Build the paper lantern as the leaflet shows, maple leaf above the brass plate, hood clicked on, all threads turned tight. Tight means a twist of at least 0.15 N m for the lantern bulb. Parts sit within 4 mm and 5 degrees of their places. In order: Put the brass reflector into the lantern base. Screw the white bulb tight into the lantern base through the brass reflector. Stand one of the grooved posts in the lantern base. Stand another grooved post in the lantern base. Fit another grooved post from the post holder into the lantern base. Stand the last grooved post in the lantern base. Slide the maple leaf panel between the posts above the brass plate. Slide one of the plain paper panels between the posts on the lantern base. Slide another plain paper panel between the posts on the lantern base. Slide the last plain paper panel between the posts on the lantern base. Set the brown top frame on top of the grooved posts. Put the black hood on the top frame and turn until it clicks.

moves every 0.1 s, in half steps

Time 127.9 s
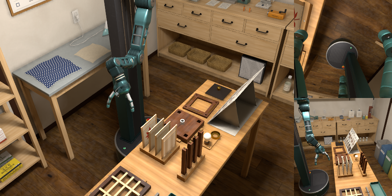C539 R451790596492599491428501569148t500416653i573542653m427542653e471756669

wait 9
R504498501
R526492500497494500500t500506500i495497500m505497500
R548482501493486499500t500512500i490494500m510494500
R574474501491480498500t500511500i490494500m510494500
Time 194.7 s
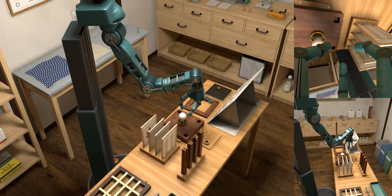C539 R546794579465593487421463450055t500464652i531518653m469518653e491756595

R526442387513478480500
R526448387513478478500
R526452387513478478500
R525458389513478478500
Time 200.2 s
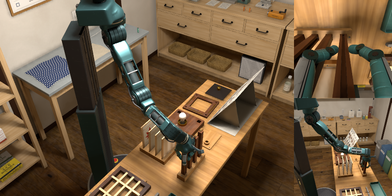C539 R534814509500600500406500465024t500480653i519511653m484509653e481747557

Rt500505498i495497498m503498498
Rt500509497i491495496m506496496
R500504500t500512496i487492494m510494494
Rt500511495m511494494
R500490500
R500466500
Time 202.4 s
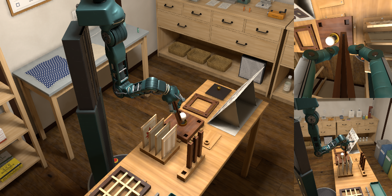C539 R525786579522597513406525476021t500482653i518510653m485509652e453767602

R455548597487488522500i488491494m510495495
R455552587486488525500i488491494m510495495
R461554571485490523500i488491494m510495495
R471552552488490520500i488491494m510495495
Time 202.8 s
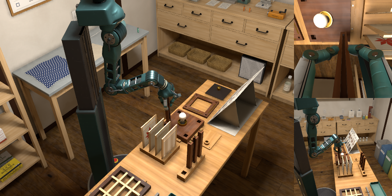C539 R515798596505600503406505467021t500482653i518510653m485509652e439766608

R483542533492492514500i488491494m510495495
R492530514i488491494m510495495
R499518503i488491494m510495495
R500508500500500500500i488491493m510495495
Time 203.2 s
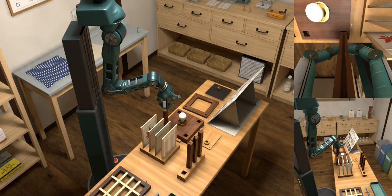C539 R514803599500600500406500465021t500482653i518510653m485509652e436766607

R500502500i488491493m510495495
Ri488491493m510495495
Ri488491494m510495495
Ri488491494m510495495
R502504499503500501500i488491494m510495495
R502506499i488491493m510495495
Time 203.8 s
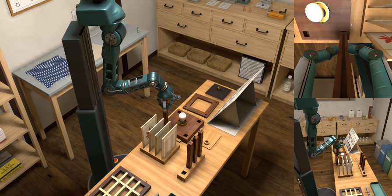C539 R514804599500600501406500465021t500482653i518510653m485509652e436766607

R502508499i488491493m510495495
R500508500i488491493m510495495
R500508500i488491493m510495495
R500506500i488491493m510495495
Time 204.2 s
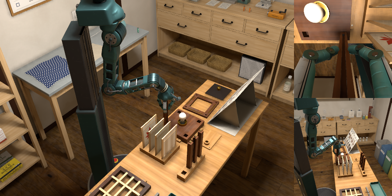C539 R514806599499600501406500465021t500482653i518510653m485509652e436766607

R500508500i488491493m510495495
R500510500i488491493m510495495
R500512500i488491493m510495495
R500508500i488491494m510496496
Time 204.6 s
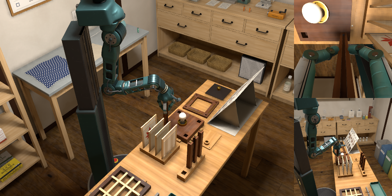C539 R514808599499600501406500465021t500482653i518510653m485509652e435766607

Ri488491494
Ri488491493m509496495
Ri488490493m510496495
Ri488490493m509496495
R500506500i488491493m509496495
R500516500i489490493m509496495
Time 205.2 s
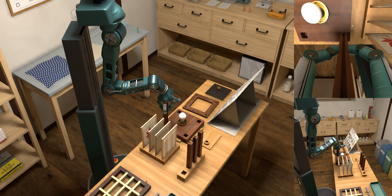C539 R514809599499600501406500465021t500482653i518510653m485509652e435766607

R500522500i489490494
R500520500i489490494m509496496
R500514500i489490494m509496496
Ri488490494m509496496
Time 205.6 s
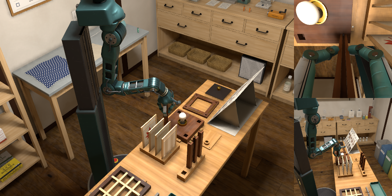C539 R514813599499600501406500465021t500482653i518510653m485509652e434765608

Rt501510496i489490494m509496496
Rt501510496i488490494m509496496
Rt501510496i488490494m509496496
Rt500505498i494495497m505498498
Rt500500499i499500500m501500500
Rt500499500i501500500m499500500
Rt500499500i501501500m498501500
Rt500498500i502501500
Rt500497500i502501500m498501500
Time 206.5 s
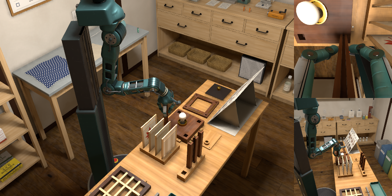C539 R514813599500600501406500465026t500479653i520512653m483510653e434765608

Rt500491499i507504499m493504500
Rt500491499m492505500
Ri504502500
Rt500498500i501501500
